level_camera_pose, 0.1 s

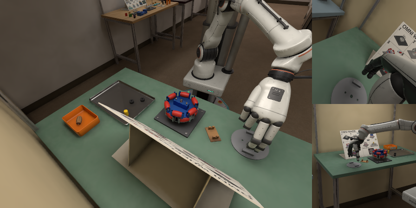R 343 476 313, -2 100 0, -55 -1 -84, 112, tips 21 0 177, 34 133 178, 9 133 178, -14 57 94, -30 55 85. Camera 555, -4 71 71, 100 5 0
R586619328498600500445499416112t500500500i500500500m500500500r500500500l500500500

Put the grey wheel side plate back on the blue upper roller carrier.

R586624328499600500446499416112
